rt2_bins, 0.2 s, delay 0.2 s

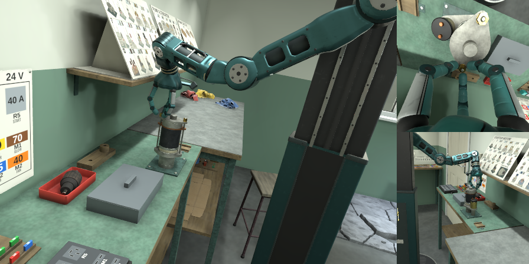R 46 -551 213, 2 -6 -100, 99 11 1, 21, tips 0 -19 152, 16 9 152, -16 9 151. Base. Camera 821 -28 462, -86 -41 -31, -47 86 18

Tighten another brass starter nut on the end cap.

0 128 128 130 127 131 160 214 128 128 128 128 128 128 128 128 128 128 128 128
